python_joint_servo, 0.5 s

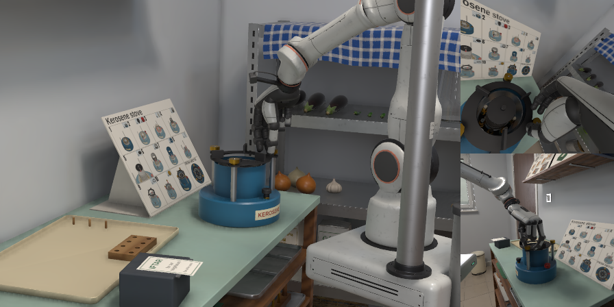R joints 8 -10 126 -32 35 28, 546 -95 190, -1 1 -100, 88 -47 -1, 33, tips 23 37 178, 34 92 178, 9 92 178, -14 58 93, -30 55 84. Torso joints 457. Base. Camera -789 1433 607, 68 -70 -21, -72 -70 2
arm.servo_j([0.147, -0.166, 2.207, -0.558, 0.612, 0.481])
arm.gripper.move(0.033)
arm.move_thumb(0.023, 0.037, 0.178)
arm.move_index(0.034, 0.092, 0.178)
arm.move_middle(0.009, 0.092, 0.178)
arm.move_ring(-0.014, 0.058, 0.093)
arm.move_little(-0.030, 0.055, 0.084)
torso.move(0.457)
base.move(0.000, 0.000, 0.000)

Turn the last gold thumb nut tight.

arm.servo_j([0.144, -0.112, 2.155, -0.561, 0.609, 0.489])
arm.gripper.move(0.024)
arm.move_thumb(0.023, 0.047, 0.175)
arm.move_index(0.034, 0.091, 0.178)
arm.move_ring(-0.014, 0.057, 0.093)
arm.move_little(-0.030, 0.056, 0.084)
